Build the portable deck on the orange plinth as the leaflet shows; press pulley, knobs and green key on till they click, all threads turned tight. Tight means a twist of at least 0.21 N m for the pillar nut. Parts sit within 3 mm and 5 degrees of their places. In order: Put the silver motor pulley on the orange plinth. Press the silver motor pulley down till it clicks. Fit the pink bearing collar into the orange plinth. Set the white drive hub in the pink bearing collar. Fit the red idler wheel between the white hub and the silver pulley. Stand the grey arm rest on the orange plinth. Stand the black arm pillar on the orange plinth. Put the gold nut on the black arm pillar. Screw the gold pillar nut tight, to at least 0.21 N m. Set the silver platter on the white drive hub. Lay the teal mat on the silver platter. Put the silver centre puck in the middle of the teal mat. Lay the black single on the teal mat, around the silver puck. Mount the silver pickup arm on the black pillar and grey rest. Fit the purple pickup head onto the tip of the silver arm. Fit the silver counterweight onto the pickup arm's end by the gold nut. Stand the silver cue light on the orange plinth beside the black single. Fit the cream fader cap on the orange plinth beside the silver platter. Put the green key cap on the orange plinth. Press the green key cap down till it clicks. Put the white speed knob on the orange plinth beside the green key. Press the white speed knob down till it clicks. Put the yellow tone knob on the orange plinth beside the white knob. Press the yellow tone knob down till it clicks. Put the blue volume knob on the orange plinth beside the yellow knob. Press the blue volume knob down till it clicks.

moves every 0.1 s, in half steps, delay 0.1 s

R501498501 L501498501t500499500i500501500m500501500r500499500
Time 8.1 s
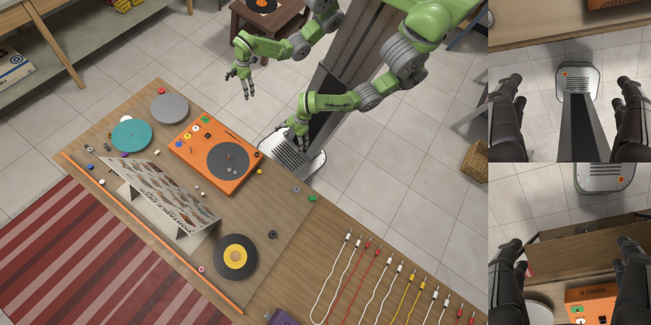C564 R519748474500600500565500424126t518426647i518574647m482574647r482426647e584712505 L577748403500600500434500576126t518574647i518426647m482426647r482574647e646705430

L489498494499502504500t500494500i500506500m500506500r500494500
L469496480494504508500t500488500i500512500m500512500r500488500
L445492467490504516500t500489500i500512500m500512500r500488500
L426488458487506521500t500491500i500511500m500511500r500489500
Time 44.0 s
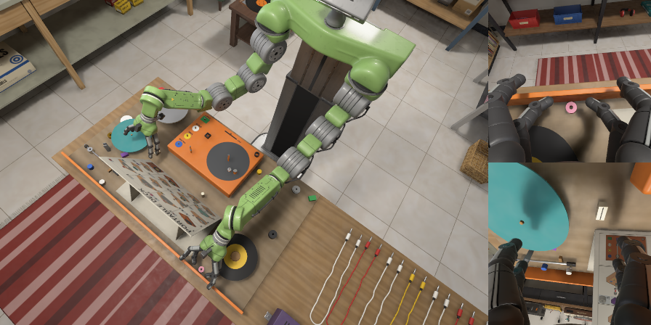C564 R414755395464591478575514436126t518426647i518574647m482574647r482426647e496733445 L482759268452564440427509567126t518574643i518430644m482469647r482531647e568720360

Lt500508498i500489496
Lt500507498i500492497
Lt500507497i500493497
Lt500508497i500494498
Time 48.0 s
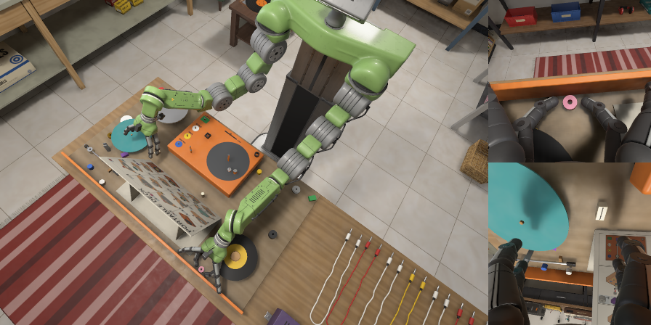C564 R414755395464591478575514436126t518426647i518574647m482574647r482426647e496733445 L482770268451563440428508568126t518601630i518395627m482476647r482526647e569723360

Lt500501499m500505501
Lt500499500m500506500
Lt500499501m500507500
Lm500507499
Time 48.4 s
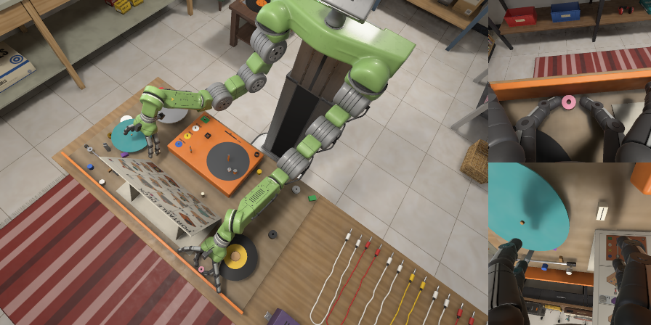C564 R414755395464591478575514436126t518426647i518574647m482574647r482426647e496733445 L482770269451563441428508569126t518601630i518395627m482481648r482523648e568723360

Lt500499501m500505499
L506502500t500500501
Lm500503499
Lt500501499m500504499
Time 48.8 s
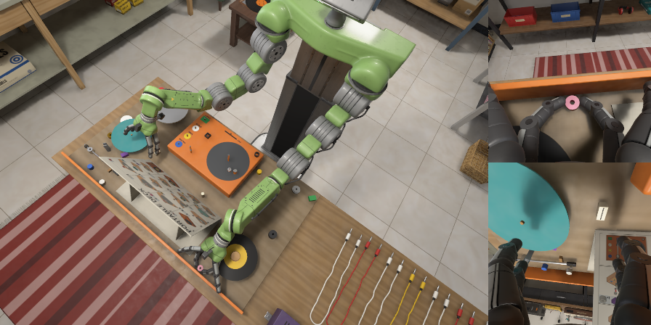C564 R414755395464591478575514436126t518426647i518574647m482574647r482426647e496733445 L482770269450563441428508569126t518600631i518395627m482487647r482523648e568723360

Lt500503497m500505498r500498500
Lm500505498
Lt500501499m500505499
Lt500501500
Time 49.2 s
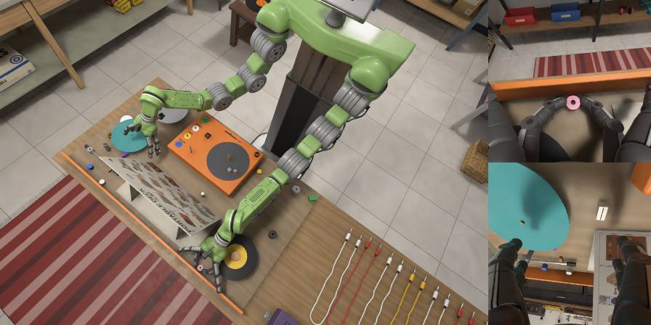C564 R414755395464591478575514436126t518426647i518574647m482574647r482426647e496733445 L482770269450563441428508568126t518603628i518395627m482489646r482523648e569723360

Lm500503500
Lm500502500
Lm500501500
L506502500503500503500m500501499
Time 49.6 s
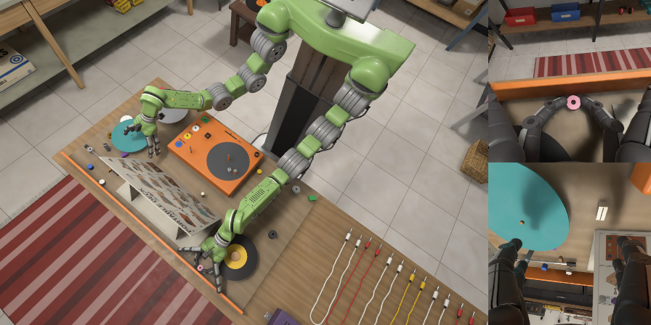C564 R414755395464591478575514436126t518426647i518574647m482574647r482426647e496733445 L482770269450563441428508568126t518603628i518395627m482489647r482524648e569723360

L506500500506500506500m500500498
Lm500499499
Lm500499499
hold
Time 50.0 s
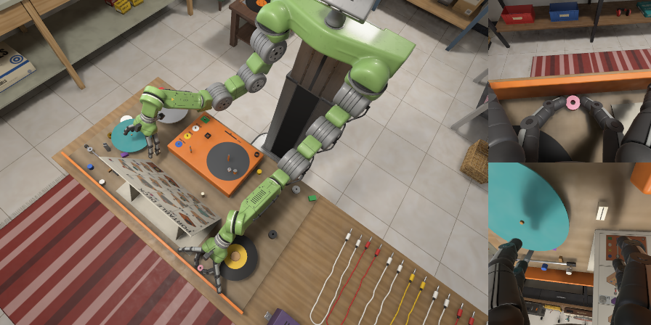C564 R414755395464591478575514436126t518426647i518574647m482574647r482426647e496733445 L482770269449564442427504569126t518603628i518395627m482488646r482523648e569723360

Lm500501500
Lm500504500r500498498
Lm500507498r500491498
Lm500508498
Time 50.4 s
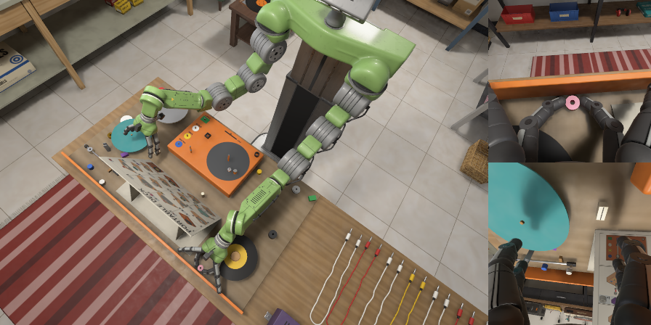C564 R414755395464591478575514436126t518426647i518574647m482574647r482426647e496733445 L482770269449564442427504569126t518603628i518395627m482488646r482523648e569723360

Lm500508497
hold
hold
hold
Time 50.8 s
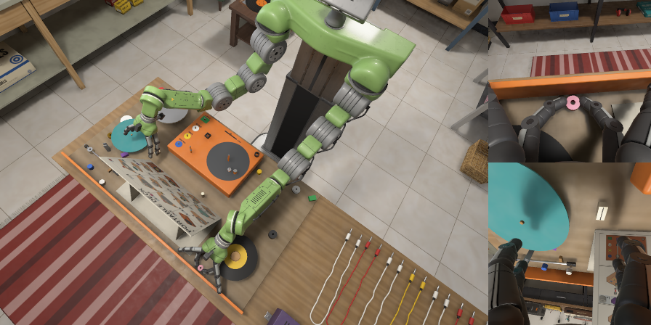C564 R414755395464591478575514436126t518426647i518574647m482574647r482426647e496733445 L483770269449564442427504569126t518603628i518395627m482489646r482522648e569723360

hold
Lr500491498
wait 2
L504484501
L504468501e503502500
L508448500
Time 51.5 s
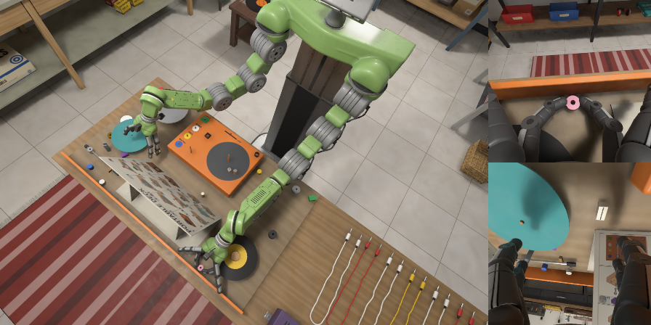C564 R414755395464591478575514436126t518426647i518574647m482574647r482426647e496733445 L483768269449564442427504569126t518603628i518395627m482489646r482522649e569723360

L513440501
L516422499
L517420500
L511420500
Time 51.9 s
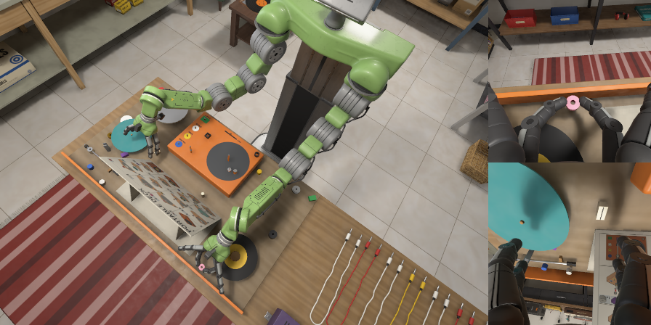C564 R414755395464591478575514436126t518426647i518574647m482574647r482426647e496734445 L485755268449563442427504569126t518603628i518395627m482489646r482522649e571724360

L504430501
L501440501
L501452501
L501472501
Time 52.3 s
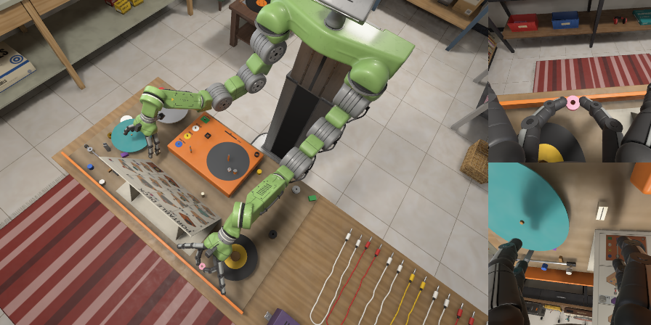C564 R414755395464591478575514436126t518426647i518574647m482574647r482426647e496734445 L485742268449564442427504569126t518603628i518395627m482489646r482522649e570719359

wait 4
R503498500 L503498503
hold
hold
hold
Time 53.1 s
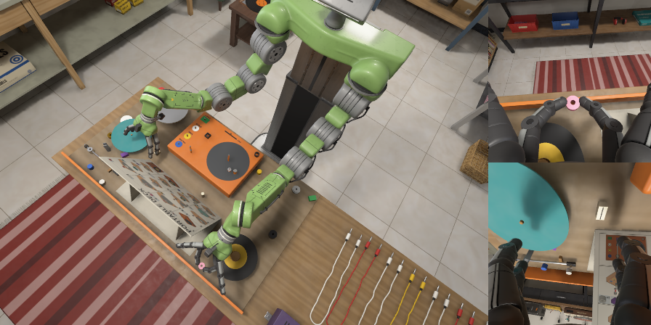C564 R414755395464591478575514436126t518426647i518574647m482574647r482426647e496734445 L485739269449564442427504569126t518603628i518395627m482489646r482522649e570717359

R503494500e500494497 L503496500e499496496
R503486500e500484497 L503486500e499488496
R504474501e500474497 L504474501e500476497
R504462501e497466497 L504460501e500464497
R504452501e496460496 L504454501e497458497
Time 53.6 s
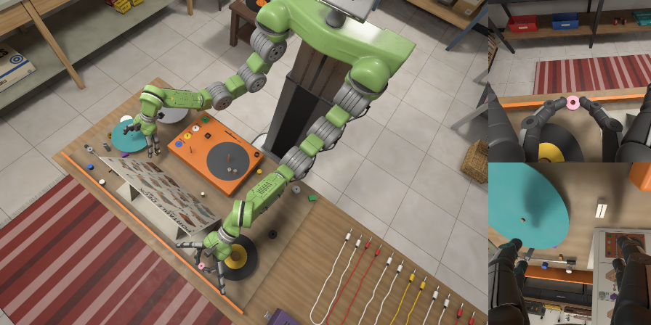C564 R414752395464591478575514436126t518426647i518574647m482574647r482426647e496731445 L485737268449564442427504569126t518603628i518395627m482489646r482522649e570715359

R503454500e496460496 L504454501e497458497
R501462501e497462497 L503462503e499460499
R501464501e497464497 L501464501e499460499
R501466501e499466499 L501466501e497462497
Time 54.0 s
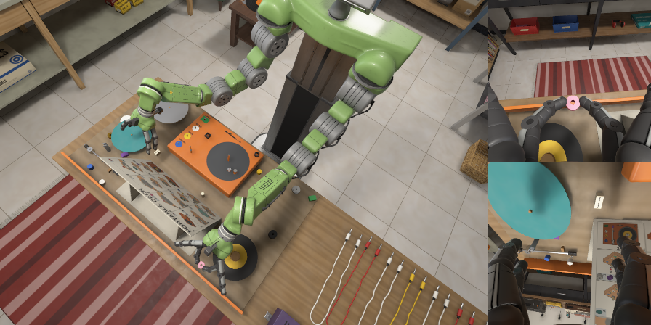C564 R415744395464591478575514436126t518426647i518574647m482574647r482426647e496723444 L485728269449564442427504569126t518603628i518395627m482489646r482522649e570708359

R503464500e497466497 L503464500e499462499
R504466501e499466499 L504466501e500464497
R504462501e497464497 L504462501e500462497
R504466501e499466499 L504466501e500464497
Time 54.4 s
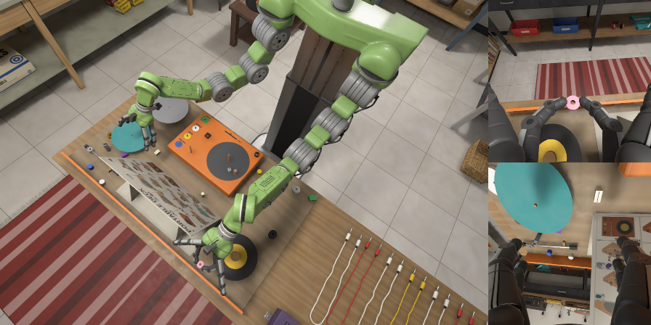C564 R414737395464591478575514436126t518426647i518574647m482574647r482426647e496716444 L485722268449564442427504569126t518603628i518395627m482489646r482522649e570701359

R503464500e497464497 L504464501e497462497
R503466500e497464497 L503466503e499464499
R501462501e497464497 L503464503e499462499
R503462503e497464497 L503464503e497462497
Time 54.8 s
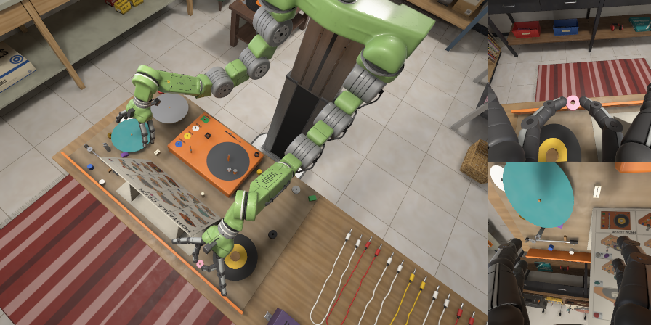C564 R415729395464591478575514436126t518426647i518574647m482574647r482426647e496708444 L485714269449564442427504569126t518603628i518395627m482489646r482522649e570692359

R501464501e497466497 L503464500e499462499
R504468501e497468497 L503466500e499464499
R503470500e499468499 L504470501e500466497
R503466500e499466499 L504466501e500464497
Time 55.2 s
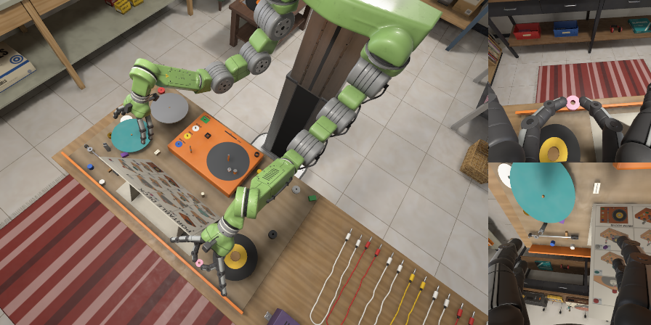C564 R414722395464591478575514436126t518426647i518574647m482574647r482426647e496701444 L485707268449564442427504569126t518603628i518395627m482489646r482522649e570685359

R503464500e497466497 L504466501e499462499
R504462501e497466497 L504464501e499462496
R504466501e497466497 L503466503e497464497
R503468503e499466499 L503468503e497466497
